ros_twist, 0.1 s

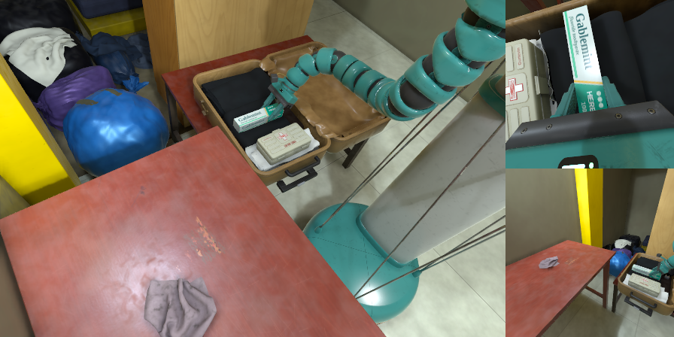R 167 -618 591, 58 -3 -82, -5 -100 0, 44. Camera 812 -13 1480, -41 -39 -82, -81 58 13

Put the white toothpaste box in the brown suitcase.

twist: {linear: {x: -0.004, y: -0.003, z: -0.010}, angular: {x: -0.04, y: 0.03, z: 0.01}}
gripper: {position: 0.072}
